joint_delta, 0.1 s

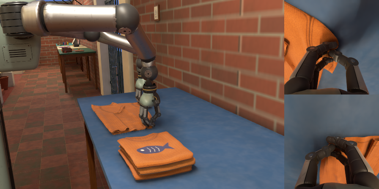R joints 91 26 -122 85 -59 4 -31, 557 -175 19, -1 1 -100, -100 -1 1, 0, tips 0 0 139, 23 -4 140, 0 15 147, -23 -2 141. L joints 83 10 -113 43 -67 12 -53, 666 167 18, 0 0 -100, 100 0 0, 0, tips 0 2 140, 23 5 140, 0 -15 146, -23 4 141. Torso joints 770. Base. Camera 98 -1266 445, 35 91 -24, 93 -37 -4

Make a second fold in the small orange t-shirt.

R498499498498501499500500t500518488i500500500m500479492r500497498 L499502500502501498501500t500480487i500500500m500522492r500503498
